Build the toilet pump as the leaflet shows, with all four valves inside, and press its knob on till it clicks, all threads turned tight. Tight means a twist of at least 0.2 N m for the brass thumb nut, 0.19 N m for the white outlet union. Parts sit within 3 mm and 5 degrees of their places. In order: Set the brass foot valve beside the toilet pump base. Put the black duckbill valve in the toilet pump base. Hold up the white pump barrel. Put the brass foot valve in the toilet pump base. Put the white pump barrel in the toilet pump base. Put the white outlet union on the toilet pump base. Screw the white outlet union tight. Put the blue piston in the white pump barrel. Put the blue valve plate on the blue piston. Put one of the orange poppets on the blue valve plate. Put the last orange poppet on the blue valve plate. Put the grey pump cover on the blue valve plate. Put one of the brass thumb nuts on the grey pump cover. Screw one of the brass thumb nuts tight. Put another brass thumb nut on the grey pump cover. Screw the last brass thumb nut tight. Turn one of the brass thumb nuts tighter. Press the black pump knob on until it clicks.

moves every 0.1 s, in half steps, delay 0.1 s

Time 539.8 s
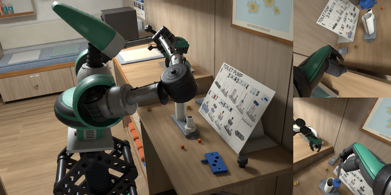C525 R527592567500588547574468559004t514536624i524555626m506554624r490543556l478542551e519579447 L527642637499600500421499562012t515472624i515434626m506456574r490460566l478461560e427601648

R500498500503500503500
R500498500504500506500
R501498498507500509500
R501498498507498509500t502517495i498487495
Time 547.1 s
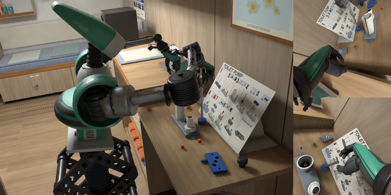C525 R555627559501600501564499577030t515524624i524570625m507570625r490540566l479539559e523588456 L527642637499600500421499562012t515472624i515434626m506456574r490460566l478461560e427601648

R500514500t500505500i500496500m500495500
R501528498500498500500
R499534497t500505500i500496500
R499526497t500505500i500496500m500495500
R498516499t500504500i500496500m500495500
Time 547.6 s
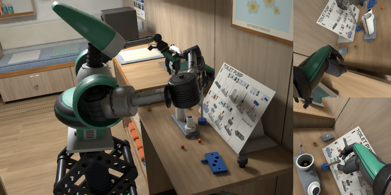C525 R555631559501600501564499577022t515529625i524566625m507565625r490540566l479539559e523590456 L527642637499600500421499562012t515472624i515434626m506456574r490460566l478461560e427601648

Rt500505500i500496500m500495500
Rt500505500i500496500m500495500
Rt500505500i500496500m500495500
R500500500t500505500i500496500m500495500
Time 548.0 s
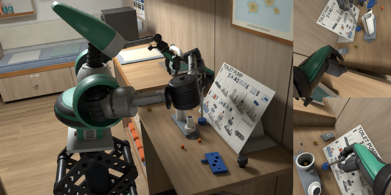C525 R555634559501600501564499577010t515535625i524560625m507558625r490540566l479539559e523591456 L527642637499600500421499562012t515472624i515434626m506456574r490460566l478461560e427601648

Rt500505500i500495500m500495500
Rt500500499i500499500m500495500
Rt500505498i499498499m500499499
Rt501512496i499496498m499497498r500501498l500500498
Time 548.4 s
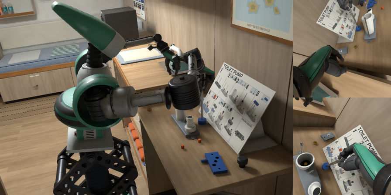C525 R555633559501600501564499577005t515536625i524558626m507554626r490540566l479539559e523591456 L527642637499600500421499562012t515472624i515434626m506456574r490460566l478461560e427601648

Rt502518494i498494498m499496497r500500497
Rt501513496i499494498l501500497
R500494500i498492497r500500497
R500488500m500498499r500500497l501500497
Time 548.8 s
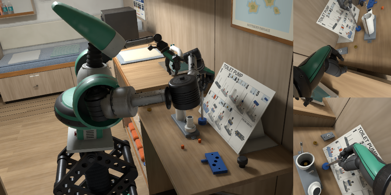C525 R555634559501600501564499577001t515540624i524559626m506552624r490540563l479539557e523591456 L527642637499600500421499562012t515472624i515434626m506456574r490460566l478461560e427601648

R499480502
R497472501r500500497l500500498
R497464503i498491497l500500498
R495454502t502512496m500498499r500500497l500500498
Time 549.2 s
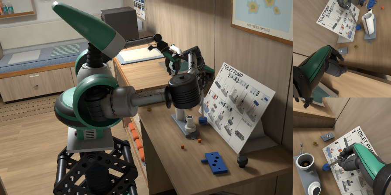C525 R555631559501600501564499577001t515540624i524559625m506552624r491540561l479539555e523590456 L527642637499600500421499562012t515472624i515434626m506456574r490460566l478461560e427601648

R492446505t502514495i498490497m500497499r499501498l500501498e495470507
R491440507t502515494i498489496m500496498r499501498
R487436512
R484434515t502515494i498488495r500501499l500501499
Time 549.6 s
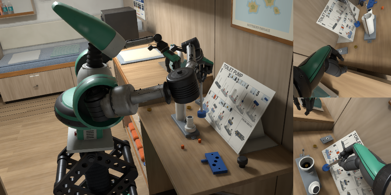C525 R554621560501600501564499577000t515540624i524559626m506552624r490541558l479540552e522585458 L527642637499600500421499562012t515472624i515434626m506456574r490460566l478461560e427601648

R478432518m500497499
R476434519
R473440520t504514495i497488496m500498500r500501499l500501499
R475446523
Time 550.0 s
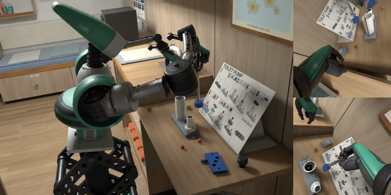C525 R550608564501600501564499577000t514541623i525558625m506551624r490541557l478541551e521579462 L527642637499600500421499562012t515472624i515434626m506456574r490460566l478461560e427601648

R474454524e489468524
R475462523e490472522
R476468519
R481478516
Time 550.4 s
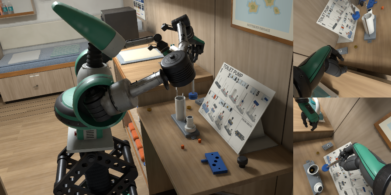C525 R544598569501600501564499577000t514541624i525559626m506550624r490542556l478542551e519573468 L527642637499600500421499562012t515472624i515434626m506456574r490460566l478461560e427601648

R485484511
R488490508
R492492505i497487495m500499499r500501500
hold
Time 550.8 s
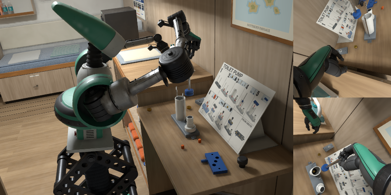C525 R541595571501600501564499577000t514541624i525559626m506550624r490542556l478542551e519572470 L527642637499600500421499562012t515472624i515434626m506456574r490460566l478461560e427601648

R497498501
hold
hold
hold
